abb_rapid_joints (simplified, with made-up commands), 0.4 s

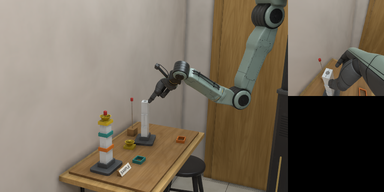R joints -64 12 111 -51 -104 110, 461 374 251, 49 34 -80, 58 -82 0, 32, tips 20 21 149, 19 91 150, 8 52 89, -14 48 79. Torso joints 728. Camera -685 1492 702, 71 -65 -27, -68 -74 1
MoveAbsJ [-64.4,11.9,110.6,-51.5,-103.9,109.8], v10, fine, tool0;
g_MoveTo 32.0;
Set_thumb [19.9,20.6,148.9];
Set_index [19.1,91.5,149.7];
Set_middle [8.3,51.9,88.9];
Set_ring [-13.5,48.4,79.1];
Set_torso [727.8];

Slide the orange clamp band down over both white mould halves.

MoveAbsJ [-64.4,11.7,110.4,-51.4,-103.7,110.2], v50, fine, tool0;
g_MoveTo 32.1;
Set_thumb [19.7,20.7,148.9];
Set_index [19.5,91.7,150.2];
Set_middle [7.6,52.1,88.3];
Set_ring [-13.6,48.3,79.5];
Set_torso [743.1];
